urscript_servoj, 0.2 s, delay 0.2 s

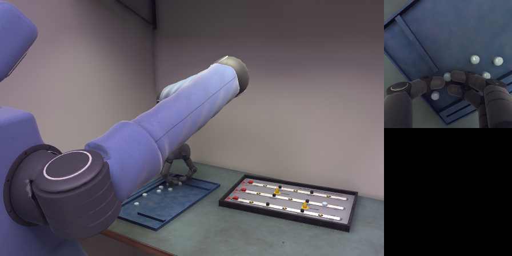R joints 107 12 -117 80 -70 20 22, 871 -1 10, 0 -1 -100, -72 70 0, 7, tips 0 -18 159, 15 14 161, -15 10 159. Torso joints 540. Base. Camera -411 -719 635, 86 44 -26, 44 -90 -3
servoj([1.8667, 0.2126, -2.0393, 1.4012, -1.2298, 0.3467, 0.3802])
rq_move(243)
set_thumb([0.000, -0.018, 0.159])
set_index([0.015, 0.014, 0.161])
set_middle([-0.015, 0.010, 0.159])
set_torso([0.540])
set_base([0.000, 0.000, 0.0000])

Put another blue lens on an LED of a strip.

servoj([1.8930, 0.2273, -2.0291, 1.4107, -1.2515, 0.3643, 0.3697])
rq_move(255)
set_thumb([0.000, -0.015, 0.158])
set_index([0.015, 0.010, 0.159])
